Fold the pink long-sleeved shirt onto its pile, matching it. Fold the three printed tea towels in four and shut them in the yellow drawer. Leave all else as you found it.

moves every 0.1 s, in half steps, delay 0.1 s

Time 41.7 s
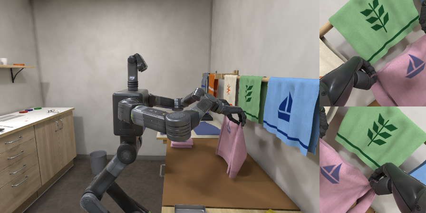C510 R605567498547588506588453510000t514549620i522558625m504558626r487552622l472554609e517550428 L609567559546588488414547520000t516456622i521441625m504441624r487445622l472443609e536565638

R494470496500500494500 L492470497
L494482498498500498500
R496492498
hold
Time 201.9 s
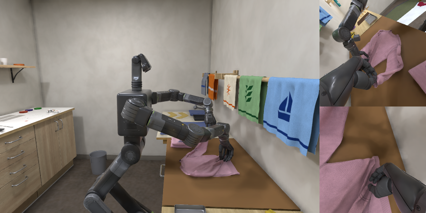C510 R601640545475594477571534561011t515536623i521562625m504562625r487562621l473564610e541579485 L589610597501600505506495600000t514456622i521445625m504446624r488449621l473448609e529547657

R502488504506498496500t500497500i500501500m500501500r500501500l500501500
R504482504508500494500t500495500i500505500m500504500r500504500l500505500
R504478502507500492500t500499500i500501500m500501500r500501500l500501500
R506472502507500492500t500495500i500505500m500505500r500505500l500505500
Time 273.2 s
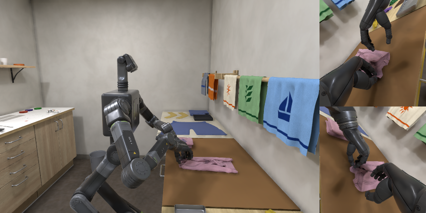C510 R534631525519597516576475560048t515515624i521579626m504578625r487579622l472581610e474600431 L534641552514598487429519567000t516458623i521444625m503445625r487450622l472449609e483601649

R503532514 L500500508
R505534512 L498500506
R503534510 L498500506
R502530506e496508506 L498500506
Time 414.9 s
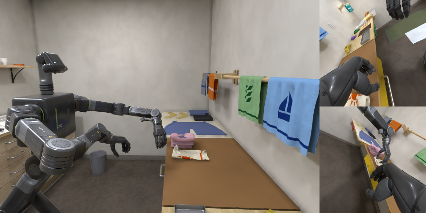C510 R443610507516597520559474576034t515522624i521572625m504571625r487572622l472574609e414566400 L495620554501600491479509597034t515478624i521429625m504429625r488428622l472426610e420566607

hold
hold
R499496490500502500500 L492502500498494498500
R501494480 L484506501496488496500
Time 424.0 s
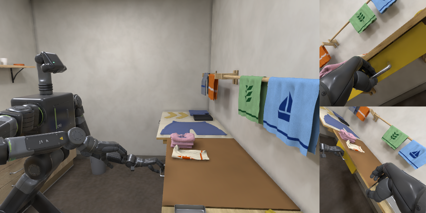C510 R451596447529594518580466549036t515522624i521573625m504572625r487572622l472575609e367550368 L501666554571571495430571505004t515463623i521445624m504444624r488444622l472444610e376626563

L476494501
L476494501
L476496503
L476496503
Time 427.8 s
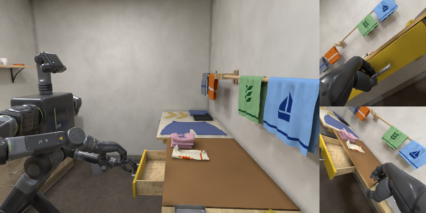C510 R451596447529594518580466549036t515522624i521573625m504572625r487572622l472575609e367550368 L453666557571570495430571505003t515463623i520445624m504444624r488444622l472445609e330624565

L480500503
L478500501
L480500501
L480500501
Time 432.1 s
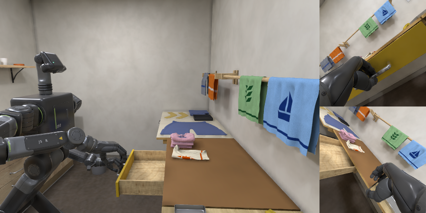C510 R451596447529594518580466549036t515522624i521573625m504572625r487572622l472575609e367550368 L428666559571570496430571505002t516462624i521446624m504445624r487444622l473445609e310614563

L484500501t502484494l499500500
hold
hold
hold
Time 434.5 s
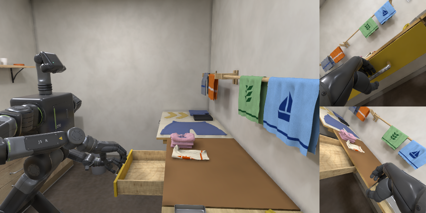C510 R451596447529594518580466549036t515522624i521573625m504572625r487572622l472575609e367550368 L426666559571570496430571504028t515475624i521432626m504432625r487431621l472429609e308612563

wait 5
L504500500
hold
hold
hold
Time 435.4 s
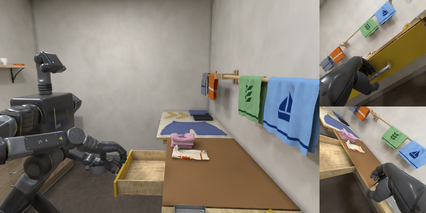C510 R451596447529594518580466549036t515522624i521573625m504572625r487572622l472575609e367550368 L426666559571570496430571504031t515476624i521431626m504430625r487430622l472428609e308613563

R506502502t500499500r500501500l500501500 L490492503
R510502499 L480486503i500499500m500499500r500499500l500499500
R512504499500500498500 L470476504
R514506497m500501500r500501500 L468472504t500501500i500499500m500499500l500499500
R518508497500502498500 L476462503500500502500i500499500
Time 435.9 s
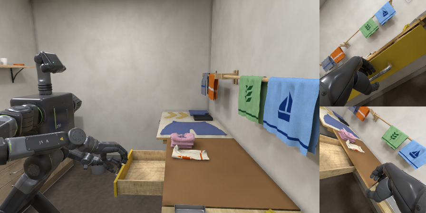C510 R452597447530594518580465549037t515521624i521573625m504572625r487573622l472576609e367550368 L423664559571571496430571504031t515476624i521430626m504430625r487429622l472427609e305610563

R522508495502502498500 L488454501500500504500t500502500i500499500m500499500r500499500l500499500
R524508495502502498500 L502438494500500508500i500499500
R526510495502502498500t500499500i500501500m500501500l500501500 L509426488501500510500t500502500i500498500m500498500r500498500l500498500
R528510495500504498500 L519416481501500512500
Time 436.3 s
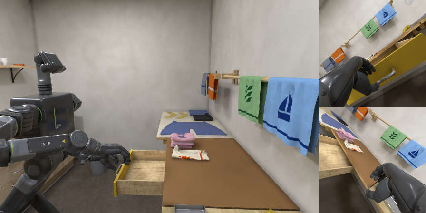C510 R455598446531593519580464548037t515521624i521573625m504573625r487574622l472576609e369551368 L419655559569572496428569504034t515478624i521429626m504429625r487428622l473426609e300605564

R528512495502504498500 L525414475501500514500t500502500i500498500m500498500r500498500l500498500
R530512492502502496500 L529420470501500514500
R528512493502502496500t500499500i500501500r500501500 L532428466501500512500l500499500e525520521
R528510495 L532446464501500510500
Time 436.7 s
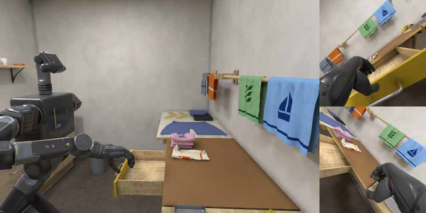C510 R460601444533592519580462546039t515520624i521574625m504574626r487574622l472576609e371553369 L423640554562578496422562505038t514479624i521427626m504427625r487426622l473424609e299604569

R528510495500502498500 L530458464500500508500m500499500r500499500l500499500
R530512494502502498500 L532466462500500506500
R528512493502504496500t500499500m500501500r500501500l500501500 L534468460500500504500t501501500i500499500e543538482
R528512493 L536472458500498504500e551540485
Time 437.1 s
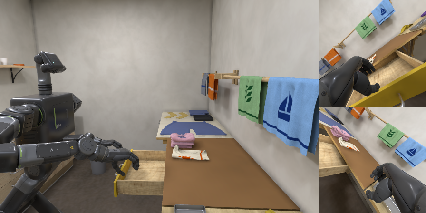C510 R466603443535592519580460545040t515519624i521574625m504574626r487575622l472576609e374554370 L429631547558582497419558505039t514480624i521426626m504426625r487425622l473423609e306610569

R528512493500502496500 L536472456t500502500m500499500r500499500l500499500e558540491
R530510494502502498500 L540474454500498504500t500501500e568540497
R530512494502504498500t500499500i500501500m500501500l500501500 L541474450e580542500
R528510495502504498500 L543476448500500504500e588540501
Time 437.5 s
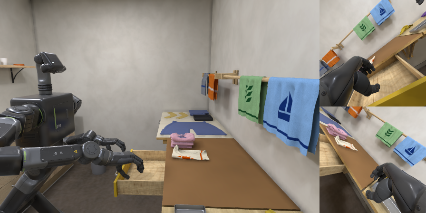C510 R471605441537591520580458543041t515519624i521575625m504575626r487576622l472577609e376556371 L435626538556583498417556504041t515481624i521425626m504425625r487424622l473423609e317618567

R528512493502502496500 L545478446498500504500t500501500i500499500l500499500e596538499
R528510493500502496500 L547478443498500504500e604534495
R528512493500502496500i500501500r500501500l501501500 L547480439500500504500i500499500m500499500r500499500e608528492
R528512495502502498500 L549480437500498504500e613522486
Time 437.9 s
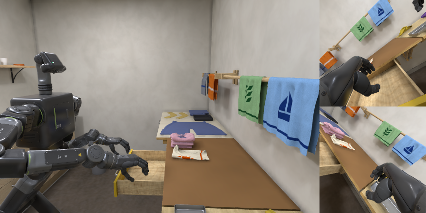C510 R476607440539590520580456541043t514518624i521575625m504576626r487576622l472578609e379558372 L444622528554584498416554504042t515482624i521425626m504425625r487424622l473422609e335625566

R528512495502502498500l500501500 L553480435t500501500i500499500l500499500e617514484
R528512495502502498500 L555482431498498504500e619506480
R528510493500504496500t501499501i500501500m500501500r500501500 L555484431500500504500e619498478
R528510493502504496500 L556486427500500504500e623488480
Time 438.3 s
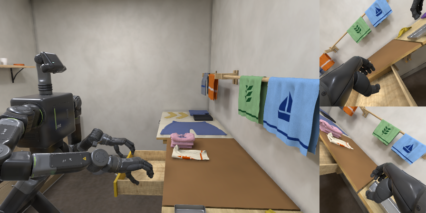C510 R481610438541589520580454539043t514518624i521576625m504576626r487577622l472579609e382560373 L453618515552585499415552502044t515483624i521424626m504424625r487423622l473421609e356628563

R526510495t500499500 L556488425500500504500t500501500i500499500m500499500r500499500e627480483
R526510495502502498500 L558488425e623470480
R524510495500502498500t500499500m500501500r500501500l500501500 L558490425498500504500e611466470
R522508495502502496500t500499500 L555492431498500504500e584468456
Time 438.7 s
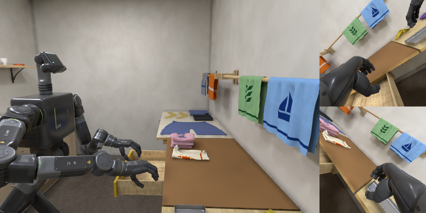C510 R486612437543588521580452537045t515517624i521577625m504577626r487577622l472579609e384562375 L464616501550587499413550502045t515483624i521423626m503423625r487423622l473421609e380625560

R520506495 L549492435l500499500e572466454
R516506495500502498500 L541494442500500502500e562466465
R514502497500502498500 L537496450500500502500e563462473
R512504499500502498500 L532498458e555464481
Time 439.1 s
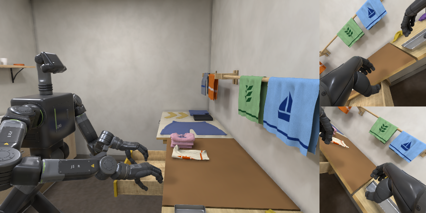C510 R491614435545587521579451536046t515516625i521577625m504578626r487578622l472580609e387564376 L474615488548588499412548502045t515483624i521423626m503423625r487423622l473420609e395618552

R508502500 L524498469e545468488
R504500500 L513496481e530478492
Le514490497
hold
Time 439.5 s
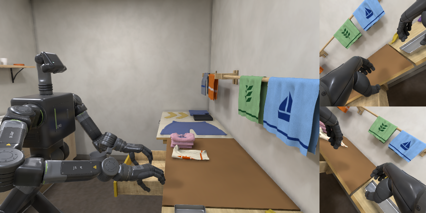C510 R493615435545587521579450536046t515516625i521577625m504578626r487578622l472580609e387565377 L479615481547588499412547502045t515483624i521423626m503423625r487423622l473420609e404612550

hold
hold
L500498502
hold
R498496502
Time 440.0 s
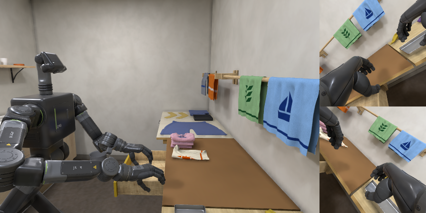C510 R493615435545587521579450536046t515516625i521577625m504578626r487578622l472580609e388565377 L479615481547588499412547502045t515483624i521423626m503423625r487423622l473420609e404612550

hold
R496496502
hold
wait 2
B501499502
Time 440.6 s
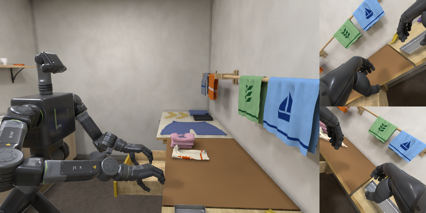C510 R492615435545587521579450536046t515516625i521577625m504578626r487578622l472580609e387565377 L479615481547588499412547502045t515483624i521423626m503423625r487423622l473420609e404612550

B503495508
B507490517
B511484527
B516478537
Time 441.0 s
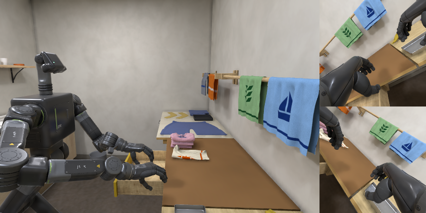C510 R496614437545587522578450538046t515516625i521577625m504578626r487578622l472580609e391565376 L481615482547588500412547499045t515483624i521423626m503423625r487423622l473420609e404612549

B520473546
B523470553
R502498504 B526465561
B529462566
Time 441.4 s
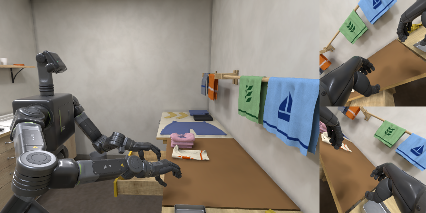C510 R512615446541587528572450548046t515516625i521577625m504578626r487578622l472580609e415565371 L492615489547588507413547487045t515483624i521423626m503423625r487423622l473420609e406612545

B532458573
B534457576
B536455580
L499498504 B538453584
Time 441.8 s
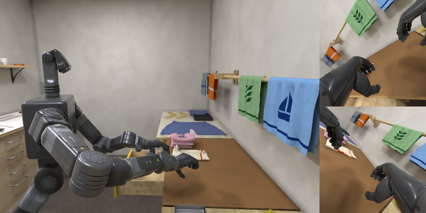C510 R534615464535587536560450562046t515516625i521577625m504578626r487578622l472580609e453565371 L505615501544588517418547469045t515483624i521423626m503423625r487423622l473420609e409612539

B538452585
B539451587
B537453584
B537453583
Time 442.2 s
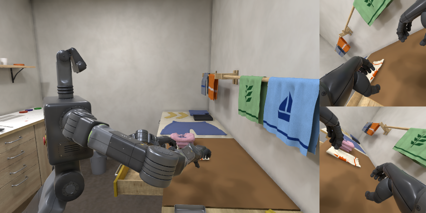C510 R554615490524587543543450575046t515516625i521577625m504578626r487578622l472580609e498565380 L517615520539588527428547450045t515483624i521423626m503423625r487423622l473420609e414612532

B536455579
B534457575
B531460571
B528463566
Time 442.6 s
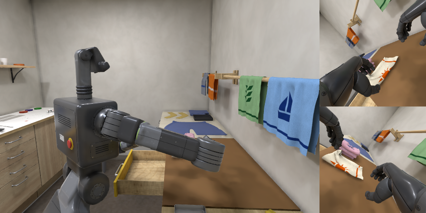C510 R567615519514587548525450583046t515516625i521577625m504578626r487578622l472580609e538565399 L524615539531588535441547435045t515483624i521423626m503423625r487423622l473420609e421612528

B525467559
B522471550
L497498500500498500500 B518476542
B515480534
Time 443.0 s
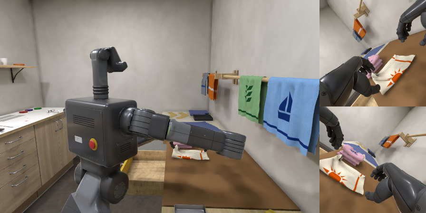C510 R571615540506587549511450586046t515516625i521577625m504578626r487578622l472580609e563565419 L525615553525588540452547426045t515483624i521423626m503423625r487423622l473420609e426612525

B510485525
B506491515
hold
hold
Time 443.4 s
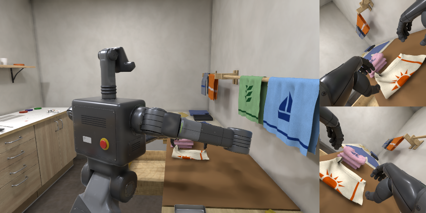C510 R572615549503587550505450587046t515516625i521577625m504578626r487578622l472580609e574565429 L526615559522588542458547422045t515483624i521423626m503423625r487423622l473420609e429612524

hold
L497498499
hold
hold
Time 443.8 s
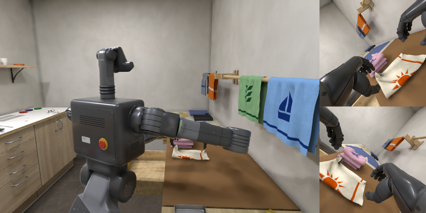C510 R571615549503587550505450587046t515516625i521577625m504578626r487578622l472580609e574565429 L525615559522588541458547423045t515483624i521423626m503423625r487423622l473420609e429612524

hold
hold
R497498499 L497498499
R498502501496500500500 L498502501497500502500e503494505
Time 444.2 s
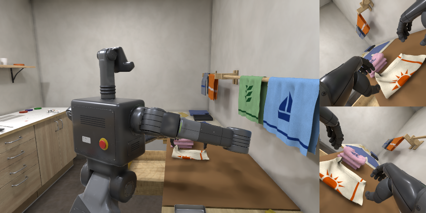C510 R572615549503587550505450587046t515516625i521577625m504578626r487578622l472580609e574565429 L525615559522588542458547423045t515483624i521423626m503423625r487423622l473420609e429612524

R500508504491500501500 L499508503493500504500e505490513
R502514508484502500500 L500516507487498505500e509482523
R505522509479502501500t500501500m500499500r500499500 L501524509482498508500e510478529
R504524511476502503500 L502526511478496511500e514472531
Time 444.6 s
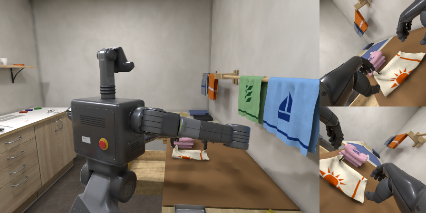C510 R572618550503590543506457590046t515516625i521577625m504578626r487578622l472580609e575562432 L525618559519591537457541420045t515483624i521423626m503423625r487423622l473420609e430611526

R504528511475502501500t500502500i500499500l500499500 L502530508477496512500t500499500i500501500l500501500e514470531
R503530510473502502500t500501500 L502532508477496512500e515470529
R503532510473502502500t500501500m500499500 L503532510478498511500r500501500e514472527
R504532511473502502500 L502532511478498511500m501501500e515478517
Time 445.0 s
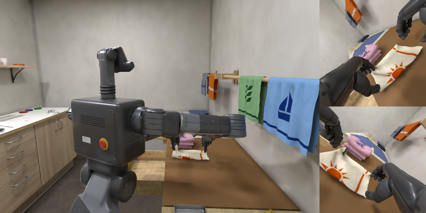C510 R573624551502596528508472596044t515517625i521576625m504577626r487577622l472579609e575554442 L526624560512597523457526414045t515483624i521424626m503423625r487423622l473421609e432605532

R503534512472502500500r500499500 L502534511478498511500i500501500l499501500e515478514
R503534512472502500500 L503536510477498512500m500501500e516474516
R500536512475502501500 L503536510480498509500e515470521
R499538510484502500500 L502536508487498505500e509476520
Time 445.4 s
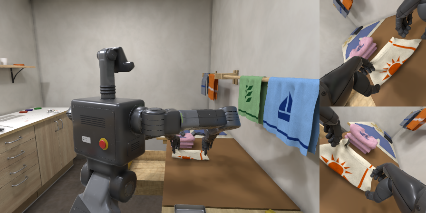C510 R575631553501599510509490599044t515518625i521576625m504576626r487577622l472579609e573549453 L527632562504600509456510411044t515483624i521424626m504424625r487423622l472422609e435601535

R498538508 L501536509e502482515
R497538507 L500536507e500492507
R497536507500500500500 L500536507
R497532507 L500530504
